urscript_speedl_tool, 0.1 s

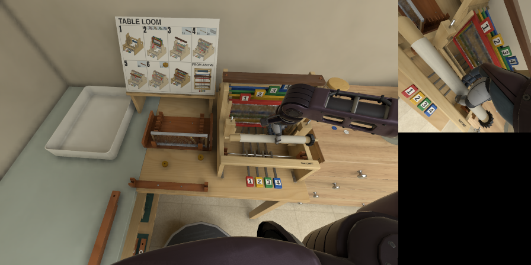R 254 485 306, 21 91 -37, -2 38 92, 21, tips 13 22 104, 20 55 105, 6 56 106, -9 35 47, -18 35 43. Base. Head -10 56. Camera 1486, 0 83 56, 100 0 0

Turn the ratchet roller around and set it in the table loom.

speedl(in_tool([0.000, 0.099, 0.172, 0.04, 0.06, 0.19]), a=5)
rq_move(235)
set_thumb([0.000, 0.000, 0.000])
set_index([0.000, 0.000, 0.000])
set_middle([0.000, 0.000, 0.000])
set_ring([0.000, 0.000, 0.000])
set_little([0.000, 0.000, 0.000])
set_base([0.000, 0.000, 0.00])
set_head([0.00, 0.00])
